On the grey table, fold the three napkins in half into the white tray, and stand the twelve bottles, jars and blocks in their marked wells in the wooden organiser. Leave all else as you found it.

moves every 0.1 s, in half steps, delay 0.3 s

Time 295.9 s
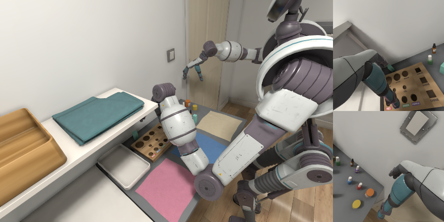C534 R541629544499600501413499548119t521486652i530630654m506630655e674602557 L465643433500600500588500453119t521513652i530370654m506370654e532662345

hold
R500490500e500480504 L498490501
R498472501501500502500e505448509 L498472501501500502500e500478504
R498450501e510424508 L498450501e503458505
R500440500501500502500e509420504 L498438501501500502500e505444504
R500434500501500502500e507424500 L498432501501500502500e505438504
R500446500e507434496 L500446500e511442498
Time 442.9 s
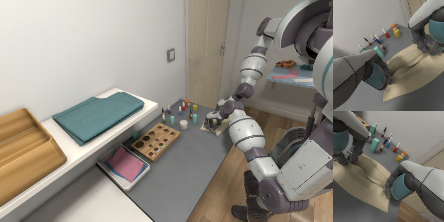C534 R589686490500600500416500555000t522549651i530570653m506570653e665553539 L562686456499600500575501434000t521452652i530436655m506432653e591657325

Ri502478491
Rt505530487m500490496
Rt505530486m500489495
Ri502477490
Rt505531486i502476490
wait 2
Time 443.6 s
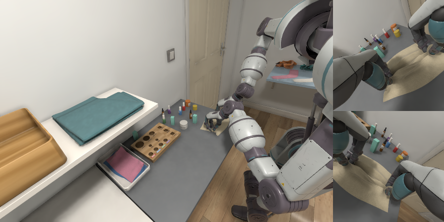C534 R589686490500600500416500555000t521550651i526571654m506569654e666553539 L562686456499600500575501434000t521452652i530436655m506432653e591657325

R501496502t506531485m501489495 L500498500
R501490502501500502500 L500490500503498501500
R500484500502500503500 L500482500
R502478499502500503500 L502476499504500502500
R502474499503500505500 L502472499505502504500
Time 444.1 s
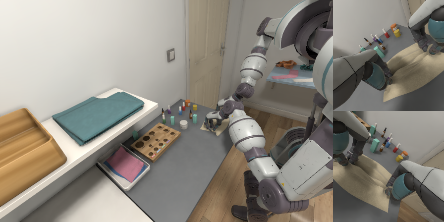C534 R589685490500600500416500555000t520550651i524571654m506569654e666552539 L562686456499600500575501434000t521452652i530436655m506432653e591657325

R501472497504500507500 L502472499505502504500
R499472498504500507500 L500472500504502507500
R498472501504500507500m500488495 L497472499504502507500
R497474499504500507500 L496472498506500506500
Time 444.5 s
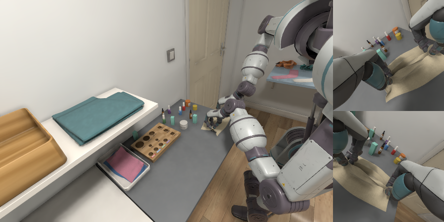C534 R589681490496600502417496555000t521550651i525571654m507569654e668549539 L562681456497600503575504434000t521452652i530436655m506433653e592657324

R496474498505500509500 L496472498507500507500e493498488
R493474497506500510500t505532485i504475490 L495476496508500509500e491498485
R492476495508500509500 L491476494508500509500
R490480495508500509500 L489478493508500509500
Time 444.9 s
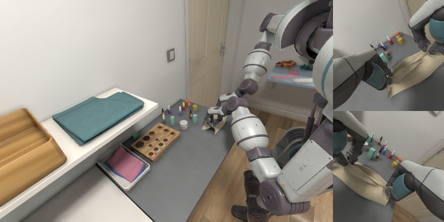C534 R588675490491599505417490555000t521550651i525571654m506568654e669546539 L561675456493599507574510434000t521452652i530436655m506433653e591657323

R486478492506500510500i503475489m500488494 L485478495510500508500
R484480493506500510500t505533484 L484480493510500508500
R484482493506500510500m501488494 L486484492507500507500
R487488494504500507500 L489488493504500507500
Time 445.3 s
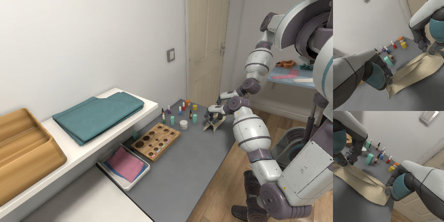C534 R586669490484598511418481554000t521550652i526570654m506568654e669546539 L559669455486598513573520434000t521452652i530436655m506433653e589657319

R491492496503500505500 L491490496503500505500
R494496499
hold
hold
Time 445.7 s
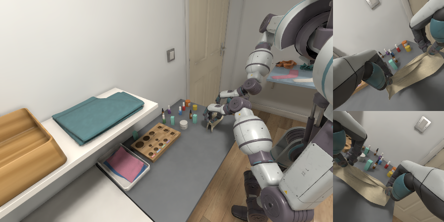C534 R583666488478597514419474553000t520550652i524570654m506567654e668548539 L556666454481596518572526435000t521452652i530436655m506433653e588656316

L500500500
hold
hold
hold
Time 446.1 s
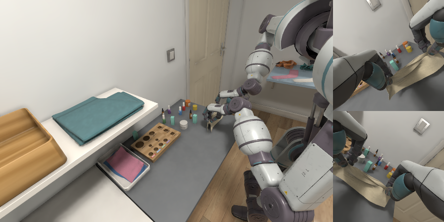C534 R582665488477596515420473553000t520550652i525570654m506568654e668549539 L556666454480596518571527435000t521452652i530436655m506433653e588656316

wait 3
R488494496502500503500 L489494493505500504500
R473488491505498509500 L477488486507498507500
R460482485509496511500 L466482479509496511500
R452478480511496514500 L458478474513496513500e483494461
R446478474511496517500 L453478470514496515500e483492449
R444480471511494517500 L452480464514496515500e488490446
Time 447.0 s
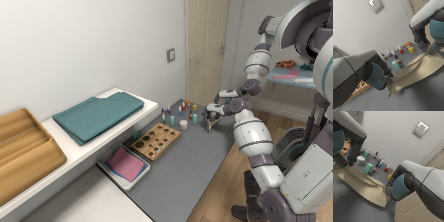C534 R577663487472594518420467551000t520550652i525570654m506568654e666552539 L551663451475594522571533438000t521452652i531435655m506434652e587656312

R442482470509494515500 L451480462513494513500e490490450
R444488466507494512500 L453488458508494509500e489490452
R442488463504494507500 L452490457504494507500e487488456
R441488461503494505500 L451488455504494507500e487486456
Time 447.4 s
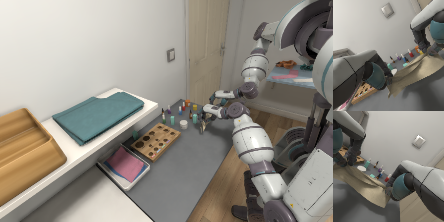C534 R565658481461589523423455545000t520550652i525570654m506568654e660562539 L541658444465589530569546444000t521452652i531435655m506434652e584654301

R444490459503494505500 L452490452503494505500e487486456
R445494456501492506500 L453494451502494503500e488486454
R443492458501492506500 L455492450503494505500e488484454
R443492458502492503500e449540489 L455492450503494505500e490482454
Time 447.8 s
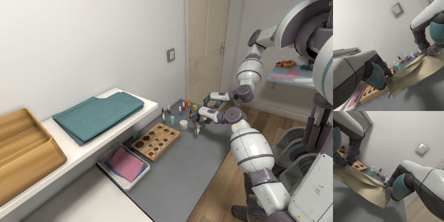C534 R553656473456587524423450540000t520550652i525570654m506568654e652572538 L531656435460586531569550448000t521452652i531435655m506434652e581651292

R445494456502494503500e448540488 L456496452502494503500e493482455
R443496458503492505500e449538487 L456496452502492503500e494482459
R443498460500490504500 L459498453502490503500
R444498462500488504500 L463498455502488503500
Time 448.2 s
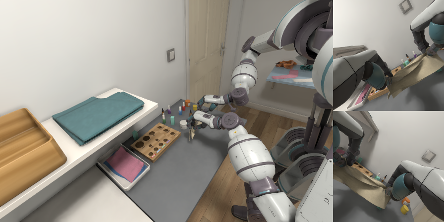C534 R541654464452585523423447536000t521550652i525570654m506568654e641581535 L521654424456584531569554452000t520452652i531435655m506434652e579647282

R444494462500486504500 L464496457500486504500
R443498460499486503500 L464498457499484503500
R441498461499486503500e453516489 L462498453501484502500e506494480
R441498461499486503500 L463498452501484502500e503492479
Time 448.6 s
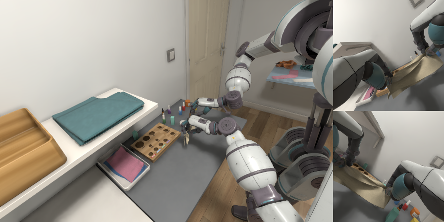C534 R528654455448583519422445529000t521550652i525570654m506568654e632588533 L513654414452583528572556458000t520452652i531435655m506434652e580645276

R441498461501484502500 L463498452500484504500t506464484e507492481
R441496461501484502500 L465498456500484504500e509496485
R441498461499486503500 L465498456499484503500
R442498463499486503500 L468500456501484502500i497529486m500508496
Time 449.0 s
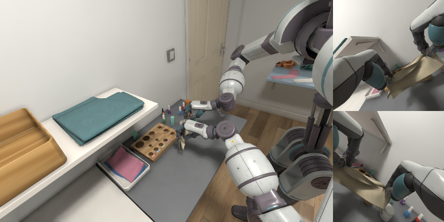C534 R516653446445583514420444520000t521550652i525570654m506568654e622591530 L505653404448582523575557467000t520451652i531435655m506434652e581644271

R440496464499486503500 L467498457501484502500t506465483
R438498465500486504500e457504487 L467500462499484503500m501508496
R440500467499484503500e457502487 L466498464499484503500t506465483
R439498470499484503500e457500487 L468498468501484502500
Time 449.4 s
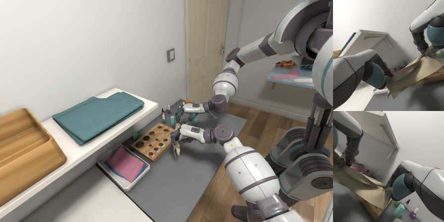C534 R503653438443582509419442512000t521550652i525570654m506568654e613594527 L498653394444581517578558476000t520450652i531435656m505434652e584643269

R440500471499486503500e458502486 L470500471501484502500
R438498472499486503500e458500486 L471498476500484504500
R439500474499484503500e460498485 L471500480499482503500
R437500478499484503500e461496486 L472500485499480503500
